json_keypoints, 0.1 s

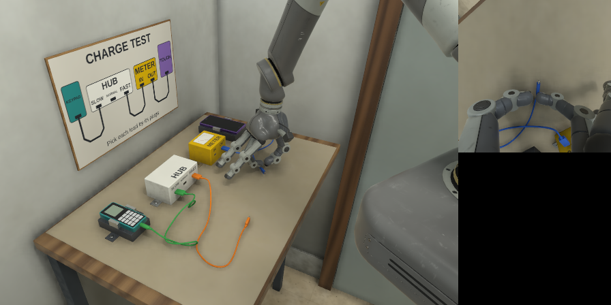R 606 -20 18, 0 7 -100, 10 99 7, 4, tips 0 -15 158, 30 125 157, 0 12 160, -30 125 157. Base. Camera -57 481 591, 73 -42 -54, -51 -86 0
{"arm": {"points": [605.4, -28.3, 137.3, 604.4, -31.9, 16.8, 606.8, -8.2, 18.4], "thumb": [0.0, -15.1, 157.9], "index": [30.3, 124.6, 156.5], "middle": [0.0, 12.1, 159.7], "ring": [-30.3, 124.7, 157.0]}, "base": [0.0, 0.0, 0.000]}

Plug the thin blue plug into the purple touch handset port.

{"arm": {"points": [601.1, -42.5, 132.3, 601.3, -36.1, 11.8, 604.1, -12.2, 15.5], "thumb": [0.0, -15.1, 157.6], "middle": [0.0, 12.3, 159.9], "ring": [-30.3, 125.6, 156.6]}, "base": [-0.1, 0.0, 0.000]}
